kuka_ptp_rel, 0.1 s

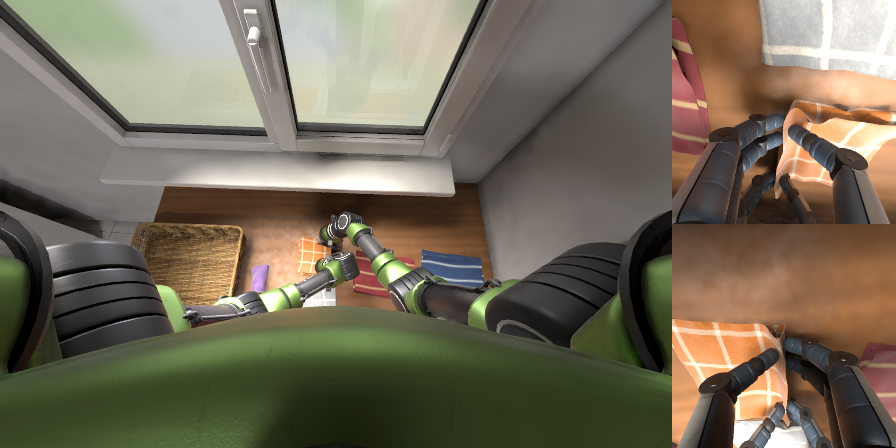R joints -28 6 57 46 -53 95, 388 20 31, -5 0 -100, -3 -100 0, 4, tips 0 -14 143, 12 8 145, -12 6 146. L joints -56 -3 67 -27 -91 -26, 291 26 30, 17 -5 -98, 3 100 -5, 3, tips 0 13 144, 12 -8 145, -12 -7 146. Torso joints 824. Base. Head 0 69. Camera 88 0 1054, 36 0 -93, 0 -100 0

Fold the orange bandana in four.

R: PTP_REL {A1 0.40, A2 -0.28, A3 0.32, A4 -0.03, A5 -0.29, A6 -0.27}
R: GRIP(44.2)
R: SET_index({index_x 0.0, index_y 3.9, index_z 0.0})
R: SET_middle({middle_x 0.0, middle_y 3.9, middle_z 0.3})
L: PTP_REL {A1 -0.36, A2 0.57, A3 -0.64, A4 0.17, A5 -0.07, A6 0.32}
L: GRIP(44.3)
L: SET_thumb({thumb_x 0.0, thumb_y 0.9, thumb_z 0.1})
L: SET_index({index_x 0.0, index_y -2.9, index_z -0.7})
L: SET_middle({middle_x 0.0, middle_y -6.9, middle_z 0.2})
